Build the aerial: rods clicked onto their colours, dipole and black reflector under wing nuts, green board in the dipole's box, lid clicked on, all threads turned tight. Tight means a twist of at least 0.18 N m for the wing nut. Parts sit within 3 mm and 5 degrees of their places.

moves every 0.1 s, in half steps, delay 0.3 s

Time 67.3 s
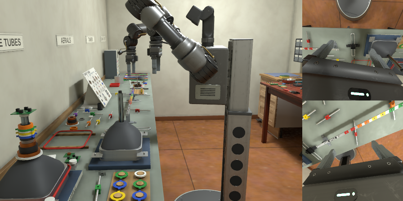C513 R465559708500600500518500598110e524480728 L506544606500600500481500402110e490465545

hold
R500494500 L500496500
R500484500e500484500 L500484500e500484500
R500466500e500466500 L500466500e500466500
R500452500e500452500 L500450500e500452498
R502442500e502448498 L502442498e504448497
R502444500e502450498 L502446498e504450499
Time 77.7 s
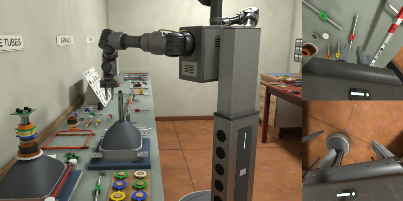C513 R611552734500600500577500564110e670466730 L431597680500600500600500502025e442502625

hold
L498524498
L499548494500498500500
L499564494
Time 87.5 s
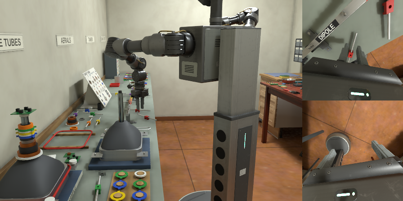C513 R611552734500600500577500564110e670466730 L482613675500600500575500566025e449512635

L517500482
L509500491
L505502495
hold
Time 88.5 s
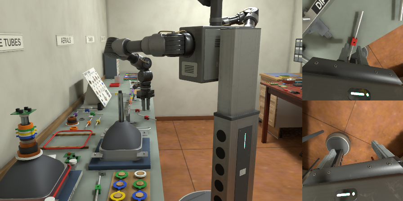C513 R611552734500600500577500564110e670466730 L490612666500600500575500566025e448513634

L508552503
L502546502
L500536500
L500526498
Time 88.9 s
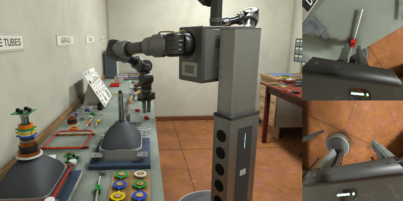C513 R611552734500600500577500564110e670466730 L491618666500600500575500566025e449516635

L500512500
hold
hold
L500500500500500500475
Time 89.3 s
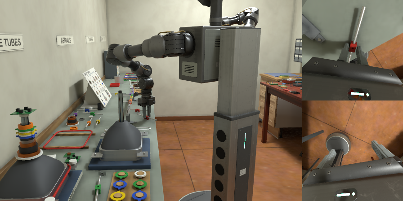C513 R611552734500600500577500564110e670466730 L491624666500600500575500566025e450522635

hold
hold
hold
L500496498
L500474498
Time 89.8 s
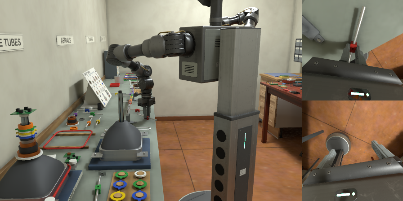C513 R611552734500600500577500564110e670466730 L491625666500600500575500566017e450522635

L500448500e494454501
L497420506500494500500
L493404509500486500500
L484406516500474500500
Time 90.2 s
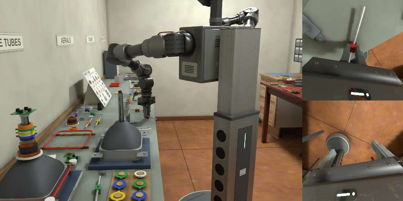C513 R611552734500600500577500564110e670466730 L491621666500600500575500566017e450521635

L474414527500464500500
L464434540498460500500
L453450550498458500500
L444472559500458500500
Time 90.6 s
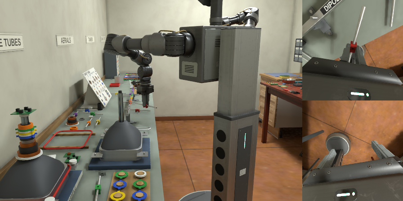C513 R611552734500600500577500564110e670466730 L490605668500600501568499573017e448508634

L441486565500460500500
L439496567500460502500e515498522
L439500567500458502500e520500529
L441504565502460502500
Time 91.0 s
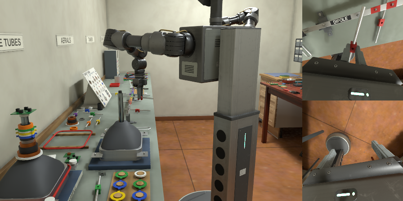C513 R611552734500600500577500564110e670466730 L479594679501600500541500591017e447501633

L443508563502460500500
L453514550502466500500
L467520536500474502500
L481524520500486502500
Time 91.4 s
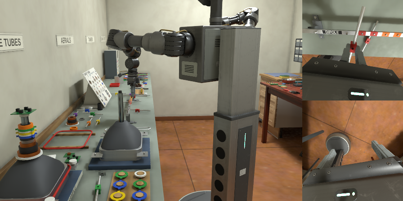C513 R611552734500600500577500564110e670466730 L467594693500600500514500599017e451501638

L495522507
L500516500
L500508498502500500500
hold
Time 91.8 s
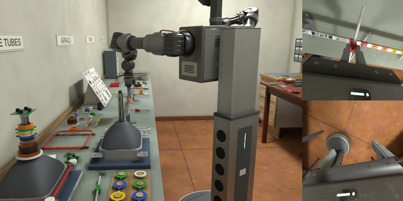C513 R611552734500600500577500564110e670466730 L461599699500600499498501600017e455505644

hold
hold
hold
hold
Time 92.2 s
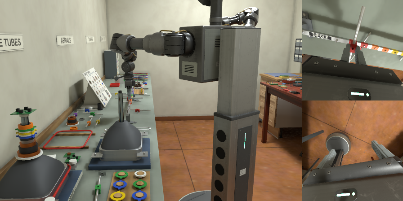C513 R611552734500600500577500564110e670466730 L461600699500600500498500600017e455507643

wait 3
L502514500
L504528501500502500500
L504534501
L502528502
L500522500
L500516498
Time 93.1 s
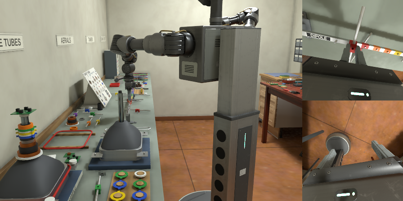C513 R611552734500600500577500564110e670466730 L462604699500600500499500600017e455509644

L500512500
L500512500
L500518500
L500522500
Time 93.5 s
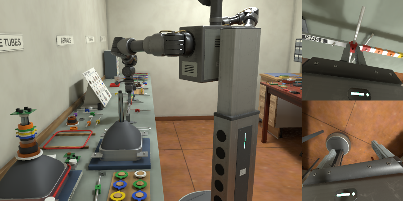C513 R611552734500600500577500564110e670466730 L462608699500600500499500600017e456512644

hold
hold
L500522498
hold
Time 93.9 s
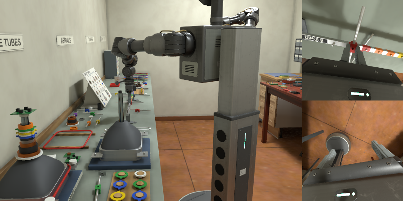C513 R612552734500600500577500564110e670466730 L462608699499600501498499600017e456512645

hold
L500512498
L500504498
L500500500
L500496500
hold
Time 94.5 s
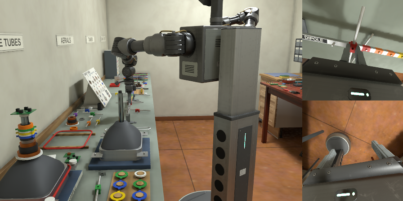C513 R612552734500600500577500564110e670466730 L462608699500600500499500600017e456513645

hold
L500496500500500500510
L500496500500500500508
hold
hold
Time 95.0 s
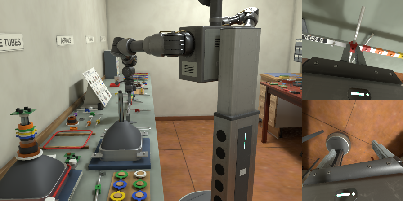C513 R611552734500600500577500564110e670466730 L462608699500600500499500600017e456512644

L500498498
L500482498
L502462502500502500500
L514448514500510500500
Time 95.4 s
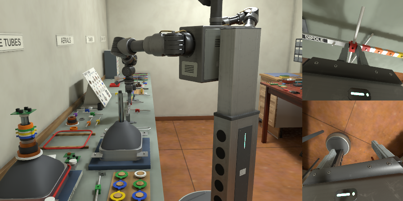C513 R611552734500600500577500564110e670466730 L462607699500600500499500600025e456512644

L529448526500520500500e523460525
Re500500500 L543464542500528500500
L550486549500528500500e550486549
Re503510496 L545506542498524500500
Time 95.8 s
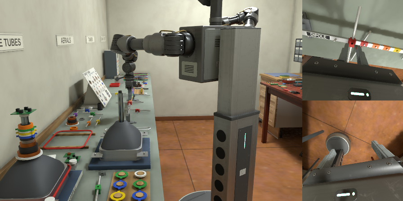C513 R611552734500600500577500564110e670466730 L463600701500600500503500600025e456508644

L532502534500518500500
L515516512500510500500
L505510507
L500512498
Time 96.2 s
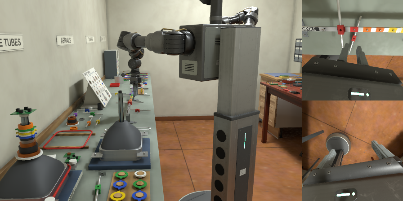C513 R611553735500600500577500564110e670465731 L472597710500600500521500598025e464504653

L500506498
L500502500
hold
hold
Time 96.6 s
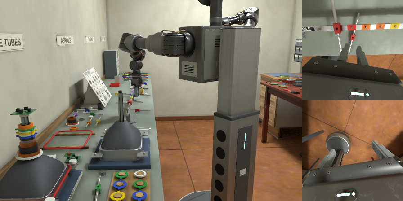C513 R611552734500600500577500564110e670466730 L474599711500600500524500597025e467507655

hold
L502524498
L504550501
L504584501
L500598502500502502500e525564511
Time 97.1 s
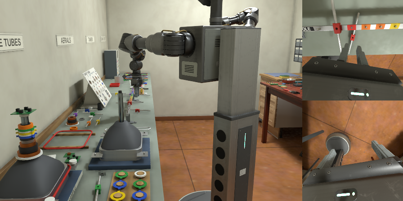C513 R611552734500600500577500564110e670466730 L474599711500600500524500597025e466507655

L500590498e524556513
L500562500
L500538500
L500524500
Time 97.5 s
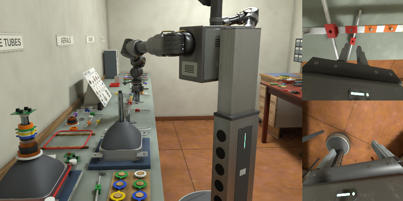C513 R611552734500600500577500564110e670466730 L474614711500600500524500597025e470517657

L500512500
hold
hold
L500498500500500500475
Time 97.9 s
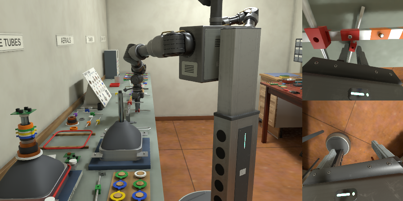C513 R611552734500600500577500564110e670466730 L474624711500600500525500597025e473523658

hold
hold
hold
L500496500
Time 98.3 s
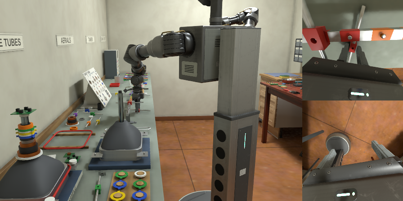C513 R611552734500600500577500564110e670466730 L474624711500600500525500597025e473524658

L510478499
L524462501
L560460504
L588466506
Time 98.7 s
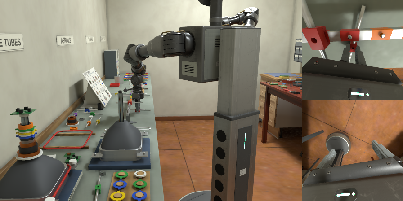C513 R611552734500600500577500564110e670466730 L474624711500600500525500597017e473523658

L584446505
L554418503500498500500
L510400501500490498500
L470402496500484498500
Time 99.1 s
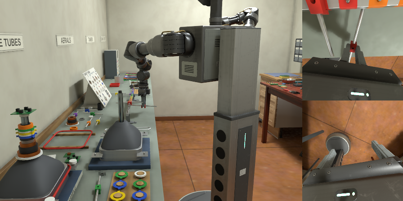C513 R611552734500600500577500564110e670466730 L488616712499600500525500597017e473519659

L428430495498480500500e466450479
L402460493498480500500e469468476
L390490494498480500500
L390508492500480500500
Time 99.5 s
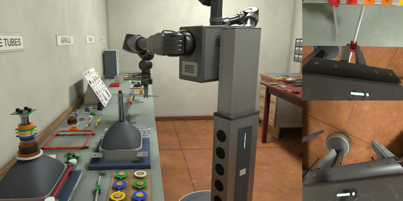C513 R611552734500600500577500564110e670466730 L488597712500600500518500598017e471508658

L412526492500482500500
L444540495500486500500
L476536499
L494528501502498502500
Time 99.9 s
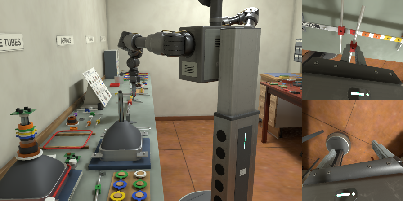C513 R611552734500600500577500564110e670466730 L466596710500600499503501600017e465504654

L500514500
L500508498
hold
hold
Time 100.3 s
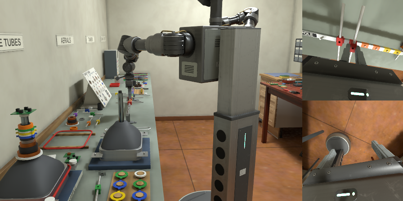C513 R611552734500600500577500564110e670466730 L462602710500600500499500600017e465510653

hold
hold
hold
hold
L502504502
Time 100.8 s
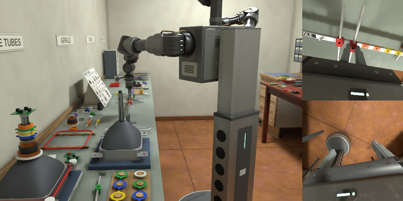C513 R611552734500600500577500564110e670466730 L461603710500600500499500600017e465510653

L504510503
L504516503
L502520500
L500520500
L500516500
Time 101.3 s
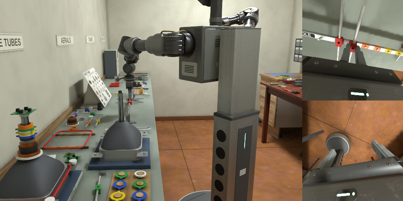C513 R611552734500600500577500564110e670466730 L462604710500600500499500600017e465511654

L502516500
L502516500
L502522500
L500528500
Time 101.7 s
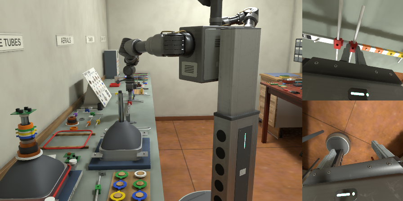C513 R611552734500600500577500564110e670466730 L462608710500600500499500600017e466514654

hold
L502526500
L502516500
L502504500
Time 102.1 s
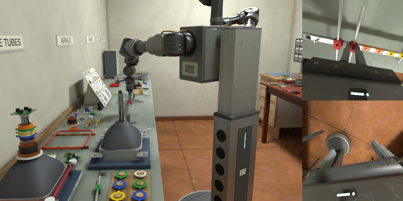C513 R612552734500600500577500564110e670466730 L462608710499600500499500600017e467515655

L502500500
L502498500
L502496500
hold
